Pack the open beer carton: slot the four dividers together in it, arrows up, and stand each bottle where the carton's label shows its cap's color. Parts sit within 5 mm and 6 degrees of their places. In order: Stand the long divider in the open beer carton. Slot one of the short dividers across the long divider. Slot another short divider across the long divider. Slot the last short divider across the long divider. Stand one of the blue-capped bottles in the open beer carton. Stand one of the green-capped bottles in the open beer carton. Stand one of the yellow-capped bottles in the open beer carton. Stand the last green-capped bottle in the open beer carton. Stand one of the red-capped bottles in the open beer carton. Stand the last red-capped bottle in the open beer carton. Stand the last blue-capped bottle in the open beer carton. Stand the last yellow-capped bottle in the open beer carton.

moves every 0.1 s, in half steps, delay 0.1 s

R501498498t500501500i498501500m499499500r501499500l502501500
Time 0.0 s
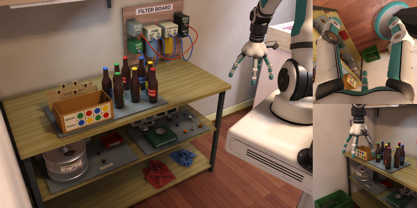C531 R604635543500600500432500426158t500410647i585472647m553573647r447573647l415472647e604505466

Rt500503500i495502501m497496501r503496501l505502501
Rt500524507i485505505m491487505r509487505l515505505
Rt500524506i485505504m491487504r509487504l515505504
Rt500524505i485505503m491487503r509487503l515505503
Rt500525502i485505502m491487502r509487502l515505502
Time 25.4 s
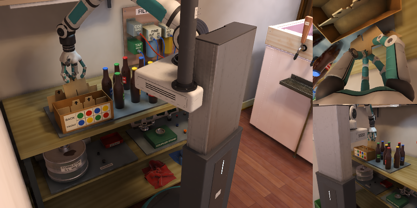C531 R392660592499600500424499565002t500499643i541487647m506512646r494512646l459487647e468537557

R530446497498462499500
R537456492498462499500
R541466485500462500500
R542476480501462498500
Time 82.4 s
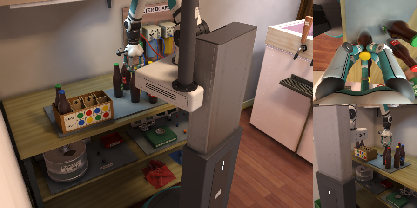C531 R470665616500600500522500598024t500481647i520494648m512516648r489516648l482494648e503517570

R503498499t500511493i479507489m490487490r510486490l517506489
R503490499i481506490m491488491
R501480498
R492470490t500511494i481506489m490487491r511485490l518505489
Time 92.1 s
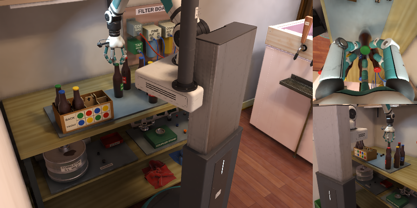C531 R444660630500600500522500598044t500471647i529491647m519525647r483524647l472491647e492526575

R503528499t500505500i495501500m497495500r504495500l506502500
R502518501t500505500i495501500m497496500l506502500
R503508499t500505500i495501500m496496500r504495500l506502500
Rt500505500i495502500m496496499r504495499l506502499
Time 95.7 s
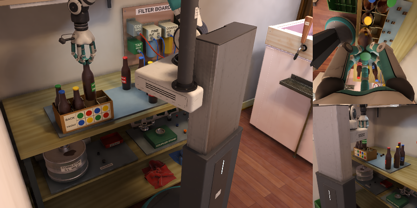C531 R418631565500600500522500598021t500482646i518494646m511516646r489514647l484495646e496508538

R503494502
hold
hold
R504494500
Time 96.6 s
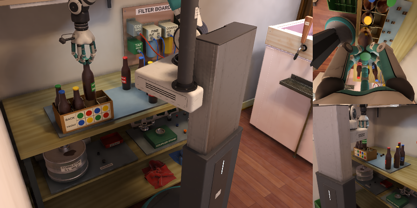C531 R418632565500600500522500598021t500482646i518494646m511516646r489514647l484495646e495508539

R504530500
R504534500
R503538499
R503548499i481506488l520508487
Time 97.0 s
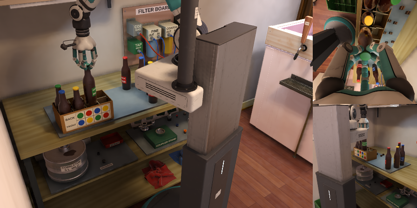C531 R419640565500600500522500598021t500482646i518494646m511516646r489514647l484495646e491511540

R503562499
R503572499
R503572499
R502558501
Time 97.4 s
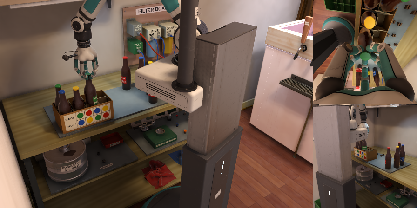C531 R418654565500600500522500598021t500482646i518494646m511516646r489514647l484495646e482517543

R503542502
R504526500
R504512500
R503502499
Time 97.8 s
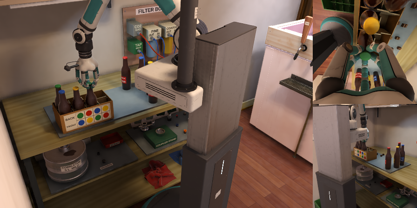C531 R418664565500600500522500598021t500482646i518494646m511516646r489514647l484495646e478521545

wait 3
R503500499t500507497i490503495m493491495r507491495l511504494
R503502499t500499500i499500500m500499500r500499500l501500500
Ri501500500m500501500r500501500l499500500
Rm500501500r500501500
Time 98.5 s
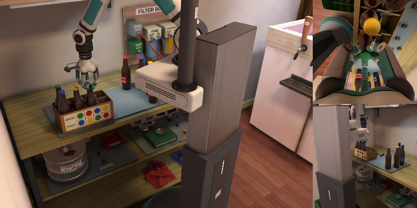C531 R418664565500600500522500598024t500480646i520494647m512517647r488516647l482494647e478521545

R503502502t500500499i501500499m500501499r500501499l500500499
R503498502t500499500m501501500l499500500
R504486500t500495500i505499500m503504500r497504500l495499500
R504474500t500490500i509497500m506507500r494509500l489497500
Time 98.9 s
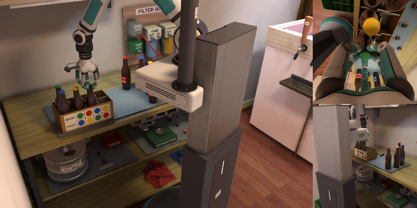C531 R418663565500600500522500598027t500479646i521493646m513519647r488517646l481494647e479521545

R505466503t500487500i511496501m507509500r493510500l488496500
R508464507t500490500r494508500l490497500
R516456521502502501500l494498500
R525448540503502502500t500499500
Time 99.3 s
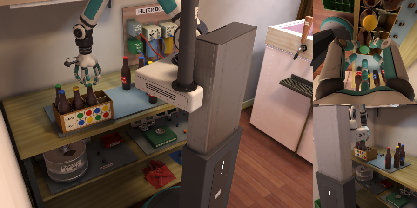C531 R419656567500600500523500597051t500466646i531490647m519527646r481526647l469490647e484516544

R538448566505500503500
R545454585505500503500
R548470596505500503500
R546484599505500503500
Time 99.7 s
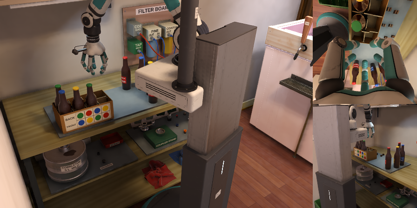C531 R428647584497600504523497597052t500466646i532489647m520528647r480527647l468490647e493511548

R547498602505500503500
R546504604506500501500
R546508604508500502500
R541512603507500504500
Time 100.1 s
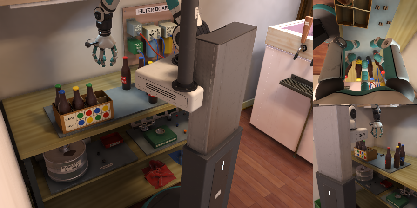C531 R437647606495600507523494597052t500466646i532489647m520528647r480527647l468490647e496513556

R541514603507500504500
R541516603505500503500
R539518604505500503500
R539520604507500504500
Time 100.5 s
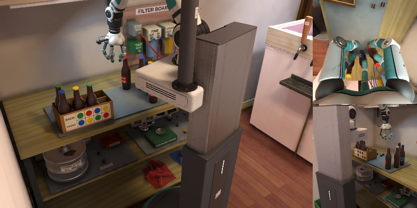C531 R446651628493599511523491597052t500466646i532489647m520528647r480527647l468490647e498517567

R537520603508500502500
R534518599508500502500
R528516586505500503500
R523514567503500502500
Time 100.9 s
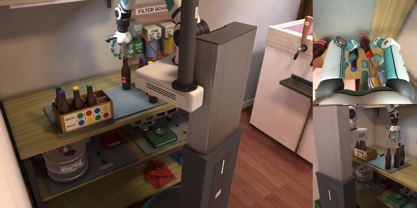C531 R453656651490598515523488597052t500466646i532489647m520528647r480527647l468490647e500524578

R515510541503500502500
R506504517
R502500504
hold
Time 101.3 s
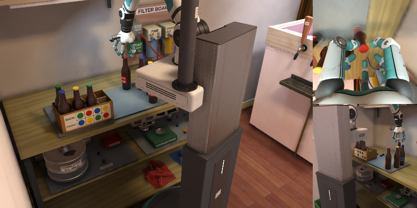C531 R454657655490598516523487596052t500466646i532489647m520528647r480527647l468490647e500527581

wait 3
R501498498
R499498497
hold
hold
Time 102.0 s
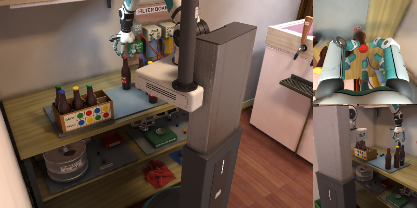C531 R454657655490598516523487596052t500466646i532489647m520528647r480527647l468490647e500527581

hold
R503504499498500499500t500503500i496501500m498497500r502497500l503501500
R503510499495500497500t500504500i494502500m497496500r503496500l505502500
R503524499490500494500t500504500m497496500r503496500
R503534499487500490500t500504500i494502499m497496500r503496500l505502500
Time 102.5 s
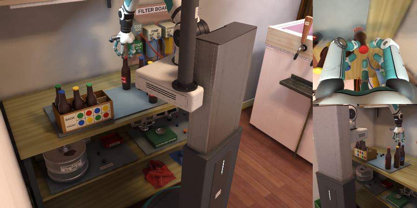C531 R454659655491599514523489597045t500469646i528491647m518525647r482525647l471491647e499529583

R502530501489500491500t500504500i494502499m497496500r503496500l505501500
R500518500493502496500t500504500i495502500m497496500r503496500l505501500
R503508499497502498500t500504500i496502500m497496500r503496500l505501500
Rt500504500i496502500m497496500r503496500l505502500
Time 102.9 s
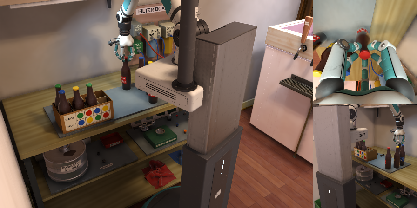C531 R454665655496600506523495597035t500474646i522493647m515521647r485520647l476492647e497534586

Rt500504500i495502500m497496500r503496500l505502500
R501498498t500504500i495501500m497496500r503496500l505502500
Rt500504501i500500499m497495500r503496500l505502500
Rt500504500m498497499r504495499l501500499
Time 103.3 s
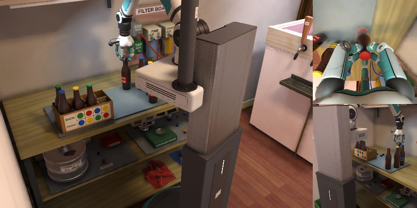C531 R454665655497600506523495597025t500479646i519494647m512517647r488516647l481494647e497535586

Rt500501500i498501499r501498499l503501499
Rt500505497i488504496m493492495r505492495l510503495
Rt500510494i482506491m490487491r509487491l516505491
Rt500511494m490486491r510487491l516505491
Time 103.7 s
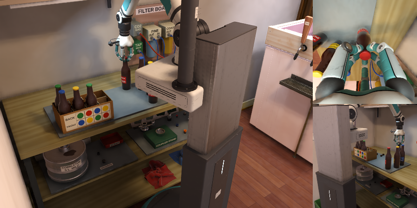C531 R454665655497600506523495597021t500481646i518494647m511515647r489514647l483494647e497535586

Ri483505491
R501490498m490486491l516505491
R500482496i483505491r510487491
R497478482t500511494i482506490m490485490r511486490l518506490
R492476463t500512493i480506488m488483488r512484488l520507488
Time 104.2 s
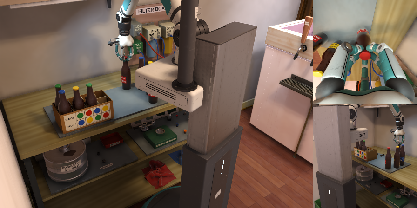C531 R454664654497600506523495597021t500481646i518494647m511515647r489514647l483494647e497533585

R480466439t500514492i478507487m487482487r513483487l521507487
R470458422
R464450416
R461446417
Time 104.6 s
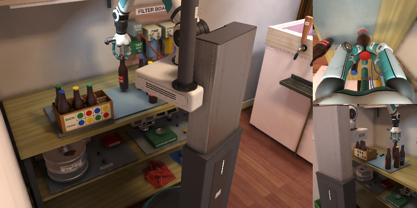C531 R448656639497600507523494597021t500481646i518494647m511515647r489514646l483494647e496524575

R458438422
R455434427
R453434430
R452436432
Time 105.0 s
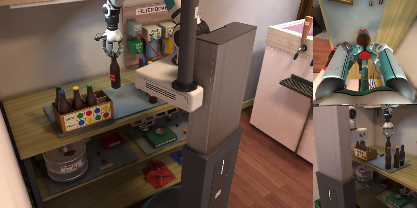C531 R439645625497600507523494597021t500481646i518494647m511515647r489514646l483494647e496516563

R447436432
R446440431
R443446427
R442454424
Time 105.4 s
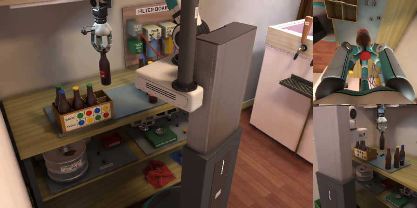C531 R425632608497600507523494597021t500481646i518494647m511515647r489514646l483494647e496512554

R441464423i478506486m488482487r514484488
R439474422
R437486419
R438494417
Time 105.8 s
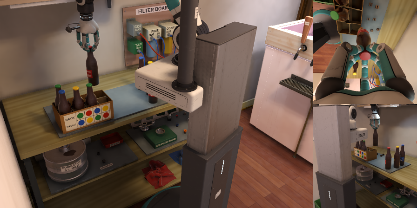C531 R413627594497600507523494597021t500481646i518494647m511515647r490514646l483495647e492512547

R439502418
R442506422
R452512435
R465510449
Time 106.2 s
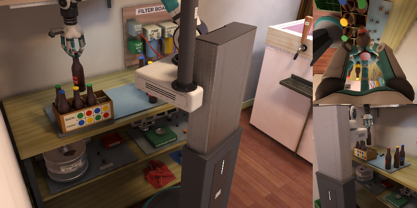C531 R399628576497600507523494597021t500481646i518494647m511515647r490514646l483495647e484516542

R482506471
R494500487
hold
hold
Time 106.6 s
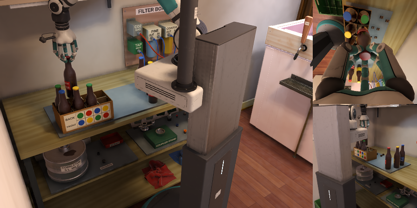C531 R395631571497600506523495597021t500481646i518494647m511515647r490514647l483495647e482517541

hold
hold
hold
R504494500
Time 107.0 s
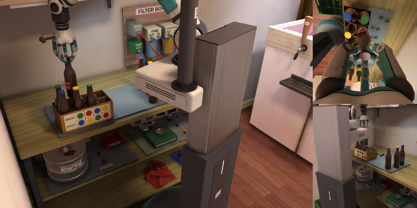C531 R395631571497600506523495597021t500481646i518494647m511515647r490514647l483495647e482517541

hold
Ri478507487l521505487
R504494500
hold
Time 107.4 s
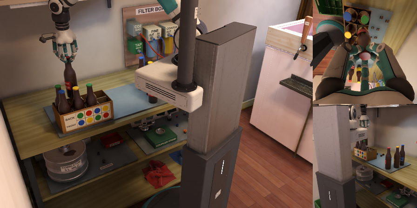C531 R395631571497600506523495597021t500481646i518494647m511515647r490514647l483494647e482517541

R504496500
R504506500499500502500
R504520500497500501500
R504532500
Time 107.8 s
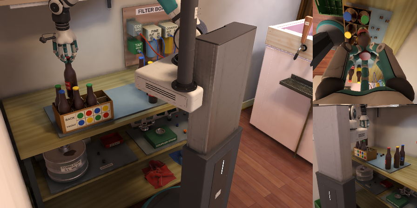C531 R395632571496600506523495597020t500481646i518494647m511515647r490514646l483494647e481518542

R503538502
R504546500
R503552499
R503570499
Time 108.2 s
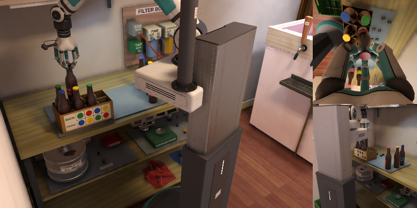C531 R395642571497600505523496597020t500481646i518494647m511515647r490514646l483494647e477522543

R503582499
R504578500
R503560499
R503538499
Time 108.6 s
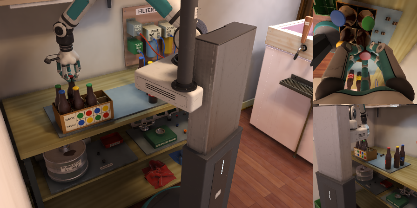C531 R395659571497600505523496597020t500481646i518494647m511515647r490514646l483494647e470529545

R505520499
hold
R503496499
hold
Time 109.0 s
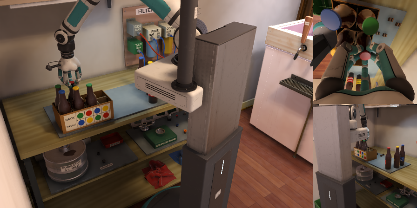C531 R395664571497600505523496597020t500481646i518494647m511515647r490514646l483494647e468531546

hold
R504500500t500511494i483505490m491486491r510488491l516505491
Rt500504498i494502497m497495497r504496497l505502497
R504500500t500499500i501500500m500501500r500501500l499500500
hold
Rt500499500m500500499r499500500
R503498499i501500500m500500499r499500500l499500500
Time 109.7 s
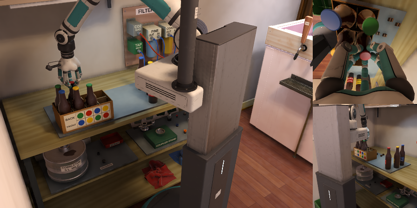C531 R395664571496600505523496597025t500479646i520494647m512517647r488516647l481494647e468531546

R503486499t500497500i502499500m502502500r498502500l497499500
R504474500t500493500i507497500m505506500r495507500l492497500
R506464501t500490500i509497499m507510499r494509499l490496499
R513462505t500489500i510497499m507510499r493510499l489496499
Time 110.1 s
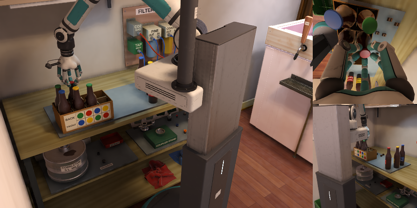C531 R395660571496600505523496597037t500473646i525492647m516522646r484521647l475492647e470529545

R530458513t500493500m504506500r495507500l492498500
R551454521t500497500
R574450532498500499500
R591454542r500501500
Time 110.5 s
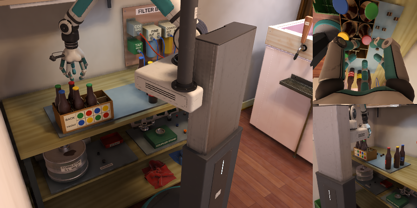C531 R407649576497600504523496597052t500466646i532490646m520527646r480527646l468490646e479520546

R600464547
R602476548499500497500
R604486548
R603492549498502499500
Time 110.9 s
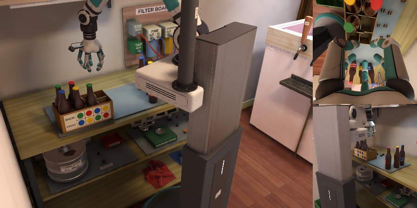C531 R426645585497600504523497597052t500466646i532490646m520527646r480528646l468490646e493512548

R603498549498502499500
R605502550499500497500
R606504549499500497500
R604508548499500497500
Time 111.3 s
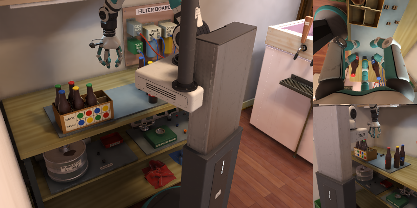C531 R448646595498600502524498597052t500466646i532490646m520527646r480528646l468490646e503508550

R604512548499500497500
R604514548
R604518545498500499500
R605522543
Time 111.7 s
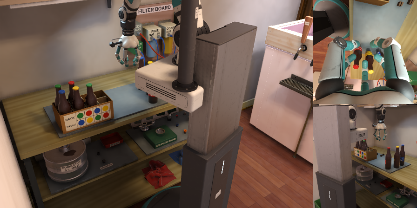C531 R470649605498600501523499597052t500466646i532490646m520528646r480528646l468490646e511506555

R605524543499500497500
R599526540499500497500
R586526532
R569522524
